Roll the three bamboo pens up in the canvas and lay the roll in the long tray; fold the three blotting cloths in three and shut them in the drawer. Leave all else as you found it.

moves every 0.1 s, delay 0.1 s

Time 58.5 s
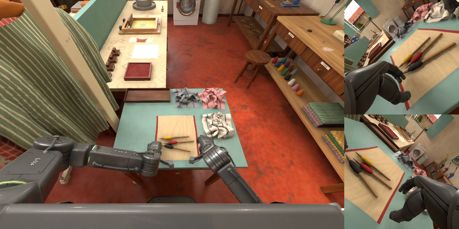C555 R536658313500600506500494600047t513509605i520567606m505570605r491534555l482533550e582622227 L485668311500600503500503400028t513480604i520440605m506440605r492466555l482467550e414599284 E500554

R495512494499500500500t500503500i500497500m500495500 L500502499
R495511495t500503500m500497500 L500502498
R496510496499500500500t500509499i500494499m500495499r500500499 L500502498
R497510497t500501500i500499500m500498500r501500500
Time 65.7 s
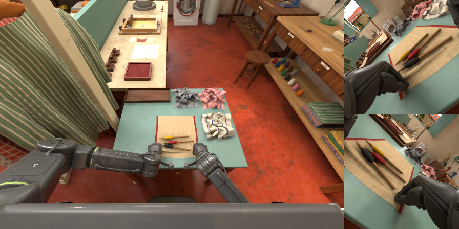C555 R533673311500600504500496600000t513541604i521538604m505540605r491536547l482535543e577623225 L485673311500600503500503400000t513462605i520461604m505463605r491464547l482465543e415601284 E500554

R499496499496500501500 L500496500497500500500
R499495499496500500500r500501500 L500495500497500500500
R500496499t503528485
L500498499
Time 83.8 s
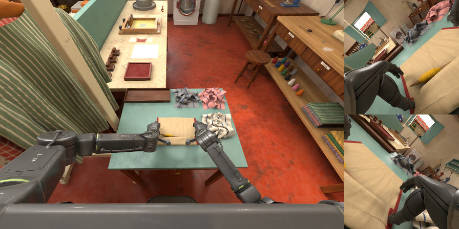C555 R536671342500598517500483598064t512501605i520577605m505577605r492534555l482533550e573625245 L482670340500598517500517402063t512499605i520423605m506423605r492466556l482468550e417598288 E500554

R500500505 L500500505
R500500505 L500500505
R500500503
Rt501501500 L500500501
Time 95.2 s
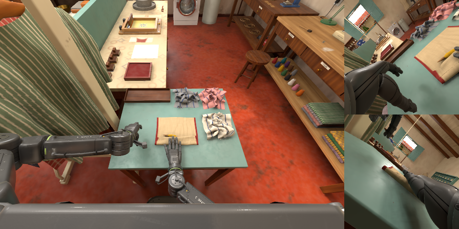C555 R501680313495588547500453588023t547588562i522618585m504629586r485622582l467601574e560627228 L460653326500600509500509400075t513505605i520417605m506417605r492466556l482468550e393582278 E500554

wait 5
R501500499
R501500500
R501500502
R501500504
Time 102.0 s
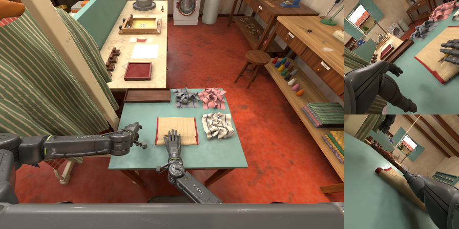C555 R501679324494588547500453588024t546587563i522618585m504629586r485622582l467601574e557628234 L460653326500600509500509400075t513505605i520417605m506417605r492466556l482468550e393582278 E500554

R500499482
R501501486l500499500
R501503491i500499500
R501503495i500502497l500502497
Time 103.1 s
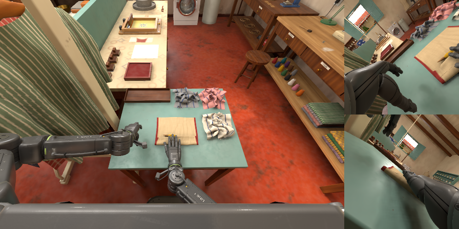C555 R501680316494589545500455589024t546587563i522618585m504629586r485622582l467602574e558627229 L460653326500600509500509400075t513505605i520417605m506417605r492466556l482468550e393582278 E500554

R500502500l500499501
R500502499l499502498
hold
R501501499
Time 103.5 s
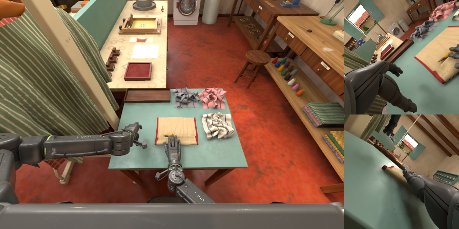C555 R500681316494589545500455589024t546587563i522618585m504629586r485622582l467601574e558627229 L460653326500600509500509400075t513505605i520417605m506417605r492466556l482468550e393582278 E500554

R501501499l500500499
R501502499l500500499
R501502500i500499500
R501502500i500502497l500499500
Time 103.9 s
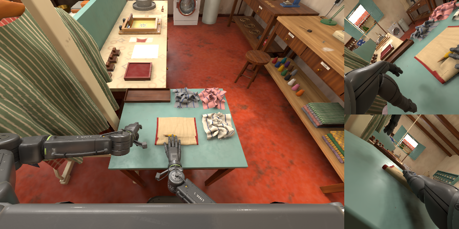C555 R501681316493589545500455589024t546587563i522618585m504629586r485622582l467601574e557627229 L460653326500600509500509400075t513505605i520417605m506417605r492466556l482468550e393582278 E500554

Rl500502498
R501501499i501504495
R501502499i501504495
Ri501503496l500500499
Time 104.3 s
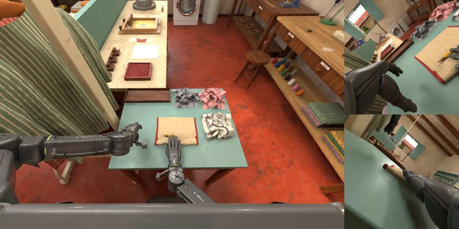C555 R501682317494589545500455589024t546587563i522618584m504629586r485622582l467603573e557627229 L460653326500600509500509400075t513505605i520417605m506417605r492466556l482468550e393582278 E500554

R500502499i500499500l500500499
Ri500499500
R500502499
R501500499i500502496
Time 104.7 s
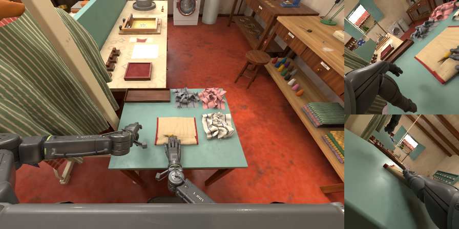C555 R500683317493589545500454589024t546587563i522619584m504629586r486622582l467603572e557627230 L460653326500600509500509400075t513505605i520417605m506417605r492466556l482468550e393582278 E500554

Ri500500499
R501499499i500500498
Ri500501497
Ri500501497
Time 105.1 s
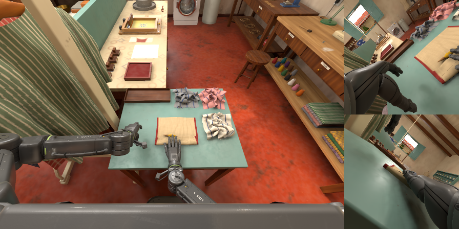C555 R501682317493589545500454589024t546587563i522619584m504629586r486622582l467603571e557627229 L460653326500600509500509400075t513505605i520417605m506417605r492466556l482468550e393582278 E500554

Ri500501496
Ri500501495
Ri501503494
R501501500i500502498
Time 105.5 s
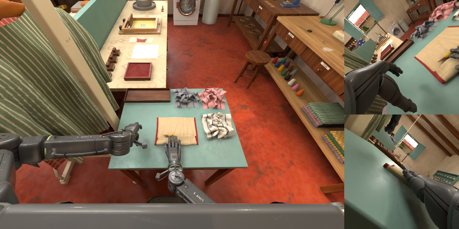C555 R501683316494589545500455589024t546587563i522619581m504629586r486622582l467603571e557627229 L460653326500600509500509400075t513505605i520417605m506417605r492466556l482468550e393582278 E500554

R501502499i500502500
hold
Ri500499502
Ri500498502
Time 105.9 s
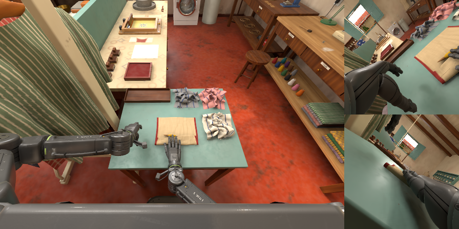C555 R501683316493589545500455589026t546587563i522622579m504629585r486622581l467603571e557627230 L460653326500600509500509400075t513505605i520417605m506417605r492466556l482468550e393582278 E500554

R501501501
R501501503m499499501
R500500505r499499501
R500500505
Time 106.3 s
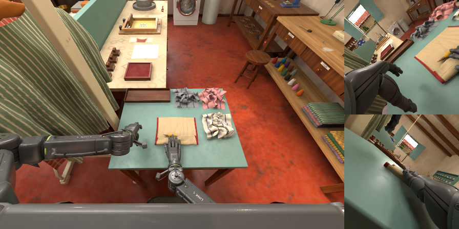C555 R501683317494589546500454589025t546587563i522620581m504630585r486622581l467603571e557627230 L460653326500600509500509400075t513505605i520417605m506417605r492466556l482468550e393582278 E500554

R500501505
R501501505r500499501
R501501506m500499502
R501501506
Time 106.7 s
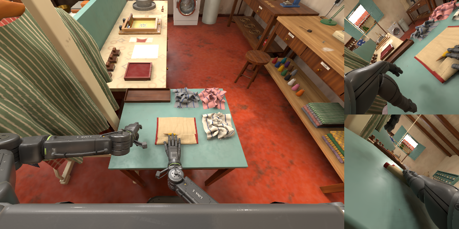C555 R500683319494589546500454589025t546587563i522620581m503629585r485622582l467604571e556628231 L460653326500600509500509400075t513505605i520417605m506417605r492466556l482468550e393582278 E500554

R501501506m500498502l500499502
R501501505m500497503
R501501505
R501501505m500498502
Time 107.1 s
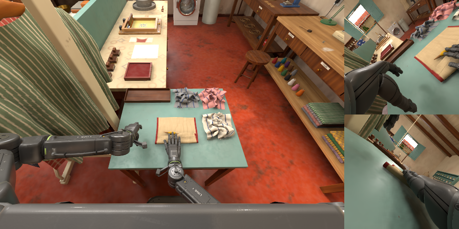C555 R500683321494589546500454589025t546587563i522620581m503629585r485621582l467604570e556628233 L460653326500600509500509400075t513505605i520417605m506417605r492466556l482468550e393582278 E500554

R501501505r500501500l500498503
R501501506
R501501506l499498503
R501501506m501497503l499499501
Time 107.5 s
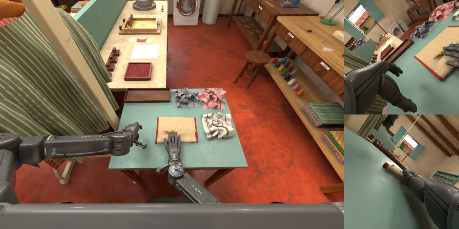C555 R501683324494589546500454589025t546587563i522620581m503630584r485622581l467604571e555628235 L460653326500600509500509400075t513505605i520417605m506417605r492466556l482468550e393582278 E500554

R500501505
R500501505m501497504
R500501505m501497504l500498501
R500501505l500498502
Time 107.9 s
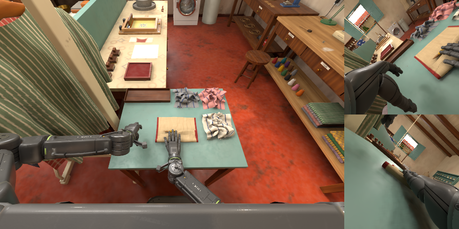C555 R501683325494589546500454589025t546587563i522620581m503629585r485623581l466604571e555628236 L460653326500600509500509400075t513505605i520417605m506417605r492466556l482468550e393582278 E500554

R500501505r501498501
R501501505l501499501
R501501506m501497503r501499501
R501501505r501498502l501500500
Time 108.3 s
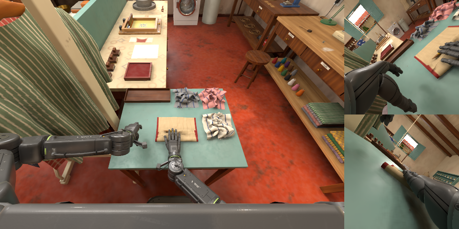C555 R501683328494589546500454589025t546587563i522620581m504628586r485622580l466602573e554628238 L460653326500600509500509400075t513505605i520417605m506417605r492466556l482468550e393582278 E500554

R500501504i500501500r500498501
Rr500497503l500501499
Ri500499501m500499501l500501499
Rt501500500i500499500r500496504
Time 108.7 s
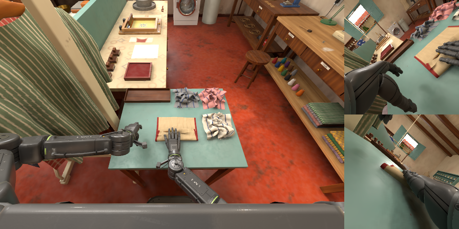C555 R500683329494589546500454589025t546587562i523622580m504627587r485622581l467602572e554628239 L460653326500600509500509400075t513505605i520417605m506417605r492466556l482468550e393582278 E500554

Rm499500500r500497504
Ri499500500r500499502
Ri500500501r500498503
Rt499500500i500500501m500501499
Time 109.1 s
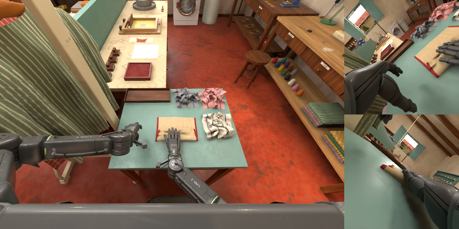C555 R500683329494589546500454589024t547587562i522621581m504627587r485622581l467603572e554628239 L460653326500600509500509400075t513505605i520417605m506417605r492466556l482468550e393582278 E500554

hold
Rm500501499
Rm500501499r500497504
R501499499500500500500
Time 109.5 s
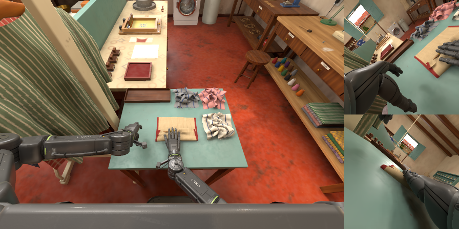C555 R500683329494589546500454589025t546587562i522621581m503628586r485622581l467603572e554628239 L460653326500600509500509400075t513505605i520417605m506417605r492466556l482468550e393582278 E500554

R501498499
R501496499
R501493499499500500500
R502489499
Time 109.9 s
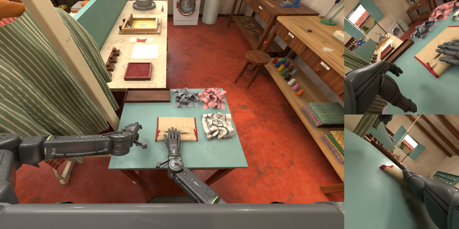C555 R500682329494589546500454589025t546587562i522621581m503629586r485621583l467603572e554628238 L460653326500600509500509400075t513505605i520417605m506417605r492466556l482468550e393582278 E500554

R502485499r500499500
R502483499r500502498
R503481500499500500500r500503497
R506480501497500499500
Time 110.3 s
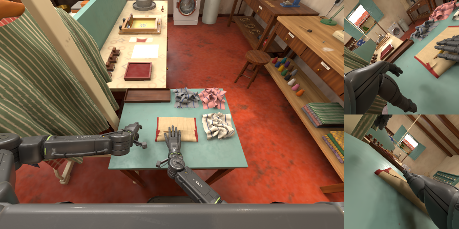C555 R501678329494589545500455589025t546587562i522621581m503629586r485621583l467603572e555628237 L460653326500600509500509400075t513505605i520417605m506417605r492466556l482468550e393582278 E500554

R514477502496501498500r500501499
R523476503495501497500e523499504
R533475504494501497500e532498507
R539475505493501497500e536496509
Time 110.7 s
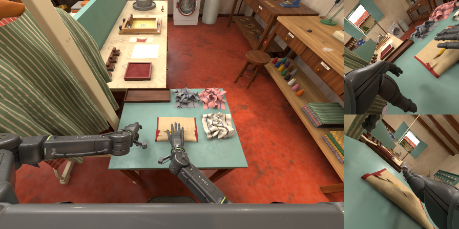C555 R506670330497591541500459591025t546587562i522621581m503629586r485622582l467603572e559628236 L460653326500600509500509400075t513505605i520417605m506417605r492466556l482468550e393582278 E500554

R541476505492501497500r500499500
R540477505492501498500
R537479505491500499500
R537480505490500499500
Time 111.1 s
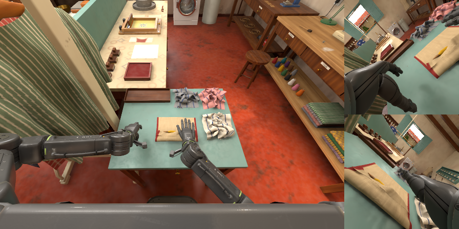C555 R518663331499594533500467594025t546587562i522621581m503629586r485621582l467603572e570626239 L460653326500600509500509400075t513505605i520417605m506417605r492466556l482468550e393582277 E500554

R537482505489500499500
R538484505489500500500
R533486505490500500500
R528489504492500500500
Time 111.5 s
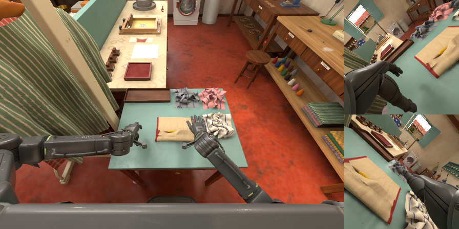C555 R532656333500598519499481598025t546587562i522621581m503629586r485621582l467603572e580623243 L460653326500600509500509400075t513505605i520417605m506417605r492466556l482468550e393582277 E500554

R518492502
R509496501
R503499499499500500500
R500500499
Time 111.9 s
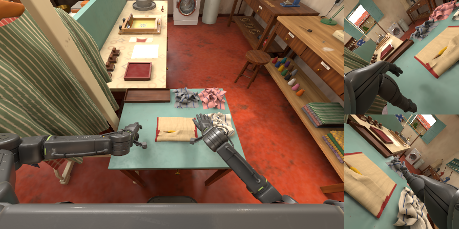C555 R538654334500599514499486599025t546587562i522621581m503629586r485621582l467603572e586621245 L460653326500600509500509400075t513505605i520417605m506417605r492466556l482468550e393582277 E500554

Re502499504
hold
hold
L506500502t500498500i500502500m500502500
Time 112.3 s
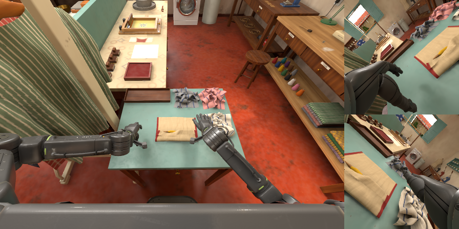C555 R538654334500599513499487599025t546587562i522621581m503629586r485621582l467603572e586620246 L460653326500600509500509400075t513505605i520417605m506417605r492466556l482468550e393582277 E500554

L513502505499500500500t500493500i500507500m500507500
L522504508498500500500t500488500i500512500m500512500
L527505511497500500500t500489500i500511500m500512500
L529506512497500500500t500489500i500511500m500512500
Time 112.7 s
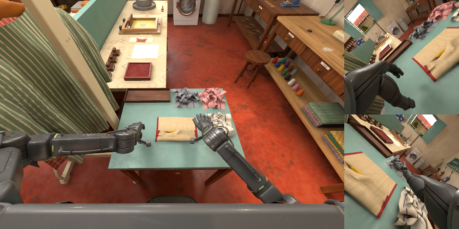C555 R538654334500599513499487599025t546587562i522621581m503629586r485621582l467603572e587620246 L464653328500600508500508400062t513498605i520424605m506423605r492466556l482468550e396584280 E500554

L527506512497500500500t500489500i500512500m500512500
L525507510497500500500t500490500i500512500m500512500e524507518
R500499499 L522507509497500500500t500491500i500505500m500505500
L520508509497500500500t500497500i500504500m500504500
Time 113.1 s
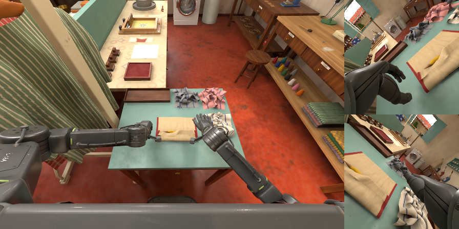C555 R538654334500599513499487599025t546587562i522621581m503629586r485621582l467603572e586620246 L473656332500600503500503400034t513485605i520439606m506438605r492466556l482468550e404588286 E500554

L518509508497500500500t500496500
L516510507t500495499i500505499m500504499r500500499l500500499
L514510506499500500500t500498500i500501500m500501500r500499500l500499500
L512511506r500499500
